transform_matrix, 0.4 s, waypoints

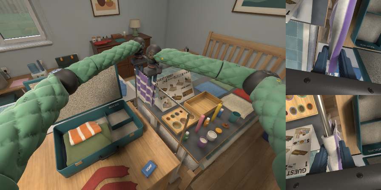R 855 -143 1169, 1 0 -100, -46 89 0, 24. L 1006 -67 1169, 0 0 -100, -45 90 0, 22. Base. Head -5 38. Camera 176 -25 1634, 77 -6 -64, -9 -100 -1
right matrix: -0.887 -0.461 0.006 0.855 -0.461 0.887 0.003 -0.143 -0.007 0.000 -1.000 1.169; gripper: 0.024
left matrix: -0.895 -0.446 0.004 1.006 -0.446 0.895 0.001 -0.067 -0.004 -0.002 -1.000 1.169; gripper: 0.022
base: 0.000 0.000 0.000
head: -0.087 0.663

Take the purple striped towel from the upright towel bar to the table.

right matrix: -0.887 -0.461 -0.003 0.856 -0.461 0.887 0.005 -0.143 0.000 0.006 -1.000 1.169; gripper: 0.021
left matrix: -0.894 -0.447 0.008 1.005 -0.447 0.894 -0.001 -0.068 -0.007 -0.004 -1.000 1.169; gripper: 0.019
